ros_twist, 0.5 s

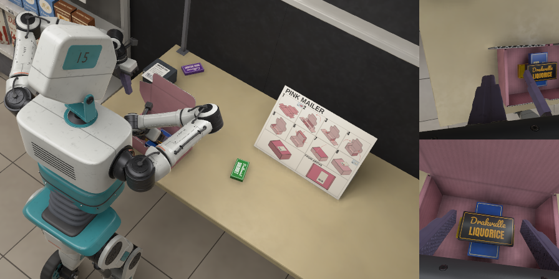R 431 -54 74, 61 -5 -79, -9 -100 0, 114. L 472 129 180, 7 -19 -98, -1 -98 19, 0. Base. Camera -643 -747 1635, 58 25 -77, 52 -85 11

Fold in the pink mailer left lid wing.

right_twist: {linear: {x: -0.091, y: -0.024, z: 0.147}, angular: {x: 0.35, y: 0.47, z: 0.11}}
right_gripper: {position: 0.062}
left_twist: {linear: {x: 0.088, y: 0.055, z: -0.015}, angular: {x: -0.29, y: 0.14, z: -0.18}}
left_gripper: {position: 0.000}
cmd_vel: {linear: {x: 0.000, y: 0.000}, angular: {z: 0.000}}
